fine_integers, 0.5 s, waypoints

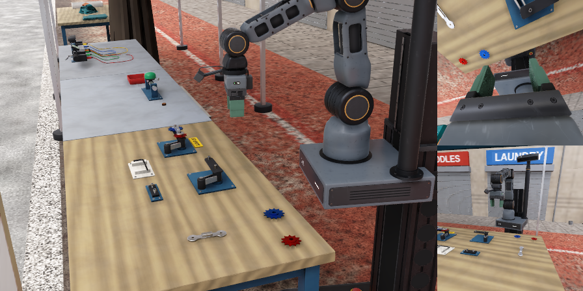R 402 42 266, 1 0 -100, -1 -100 0, 66. Base. Camera 547 1387 698, -6 -93 -37, -100 8 -4
40203,4182,26587,31404,-145,110,6600,0,0,0

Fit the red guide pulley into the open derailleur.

34261,21931,18228,31485,-301,98,6600,-1,0,-3
